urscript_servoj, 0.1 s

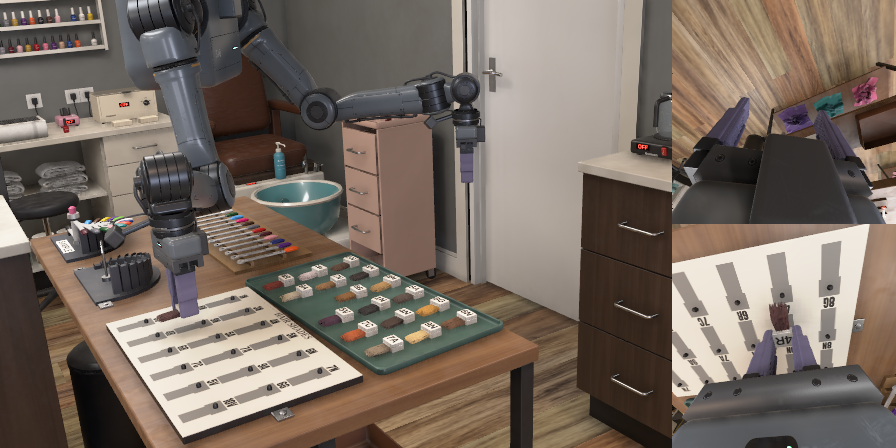R joints 10 0 83 111 -23 -114 -101, 155 -614 54, 1 0 -100, -63 78 0, 25. L joints 34 -3 -7 67 5 -101 2, 613 183 56, 0 0 -100, 0 -100 0, 94. Torso joints 545. Base. Camera 573 -1651 511, -15 94 -30, 99 14 -7
servoj([0.1690, 0.0038, 1.4523, 1.9326, -0.4075, -1.9895, -1.7565]) # right
rq_move(187) # right
servoj([0.5961, -0.0583, -0.1138, 1.1661, 0.0852, -1.7652, 0.0434]) # left
rq_move(0) # left
set_torso([0.545])
set_base([0.000, 0.000, 0.0000])

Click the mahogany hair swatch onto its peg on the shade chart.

servoj([0.1564, 0.0435, 1.5259, 1.8931, -0.4054, -1.9728, -1.8133]) # right
rq_move(252) # right
set_base([0.000, 0.000, -0.0003])
